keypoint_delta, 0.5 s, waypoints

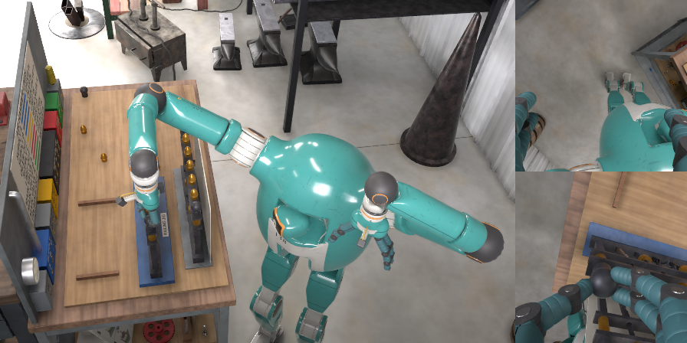R -227 1290 997, -2 100 5, -49 -5 87, 16, tips 0 -15 142, 12 17 145, -12 17 145. L 323 1171 830, 0 100 0, -89 0 45, 126, tips 0 75 145, 12 -74 147, -12 -74 147. Base. Camera 2446, 4 73 68, 100 -6 0

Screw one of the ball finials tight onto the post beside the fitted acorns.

R490504501484499511542501483t500533482i500467481m500465480 L499500500 B500500500
